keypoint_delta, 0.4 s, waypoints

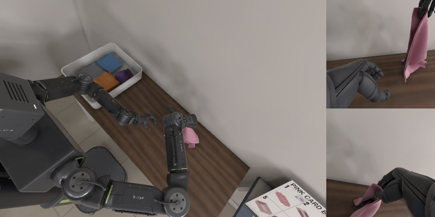R 231 787 335, 13 98 18, 95 -17 26, 1, tips 15 34 104, 18 48 106, 4 47 105, -10 42 103, -24 44 92. L 52 940 363, 51 79 -35, -57 1 -82, 37, tips 12 -15 104, 18 -64 105, 4 -64 105, -11 -65 102, -23 -67 92. Base. Camera 1828, 11 89 45, 99 -13 0

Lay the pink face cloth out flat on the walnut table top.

R500500500504499501496501498t500512495i499491497m500497499l500500500 L523550435576463534534467543t500499500i500500500r500501500l500501500
